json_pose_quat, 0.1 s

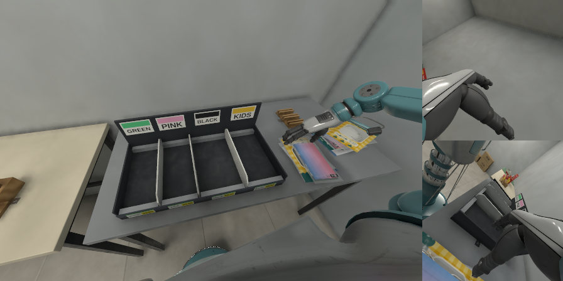R 356 -475 149, 16 1 -99, 25 97 5, 96, tips 15 -9 124, 21 102 125, 4 102 125. L 207 298 752, 83 -50 24, -45 -86 -24, 96, tips 15 12 123, 21 -106 124, 4 -106 125. Base. Head -20 48. Camera 131 -27 555, 63 -23 -74, -34 -94 0
{"right": {"position": [0.356, -0.475, 0.149], "rotation": [0.077, 0.129, 0.988, 0.017], "gripper": 0.096, "thumb": [0.015, -0.009, 0.124], "index": [0.021, 0.102, 0.125], "middle": [0.004, 0.102, 0.125]}, "left": {"position": [0.207, 0.298, 0.752], "rotation": [0.114, 0.567, -0.237, 0.780], "gripper": 0.096, "thumb": [0.015, 0.012, 0.123], "index": [0.021, -0.106, 0.124], "middle": [0.004, -0.106, 0.125]}, "base": [0.000, 0.000, 0.000], "head": [-0.349, 0.838]}

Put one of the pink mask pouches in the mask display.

{"right": {"position": [0.338, -0.526, 0.133], "rotation": [0.038, 0.128, 0.991, 0.020], "index": [0.021, 0.102, 0.126]}, "head": [-0.347, 0.839]}
